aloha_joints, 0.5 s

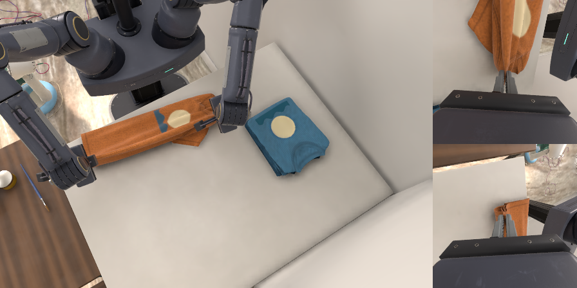R joints 20 37 9 94 -27 75 -79, 389 -311 895, -45 4 -89, -89 8 45, 5. L joints -4 50 10 86 -22 78 -66, 428 124 897, -45 5 -89, -89 8 45, 4. Torso joints 520. Base. Camera 853 -122 1880, -32 18 -93, 46 89 2
[-0.073, 0.875, 0.182, 1.507, -0.388, 1.359, -1.145, 0.04, 0.342, 0.654, 0.148, 1.641, -0.465, 1.312, -1.377, 0.05, 0.520, 0.000, 0.000, 0.000]

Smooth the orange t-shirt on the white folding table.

[-0.070, 0.964, 0.176, 1.376, -0.378, 1.448, -1.177, 0.00, 0.332, 0.741, 0.141, 1.523, -0.458, 1.390, -1.391, 0.06, 0.520, 0.000, 0.000, 0.000]
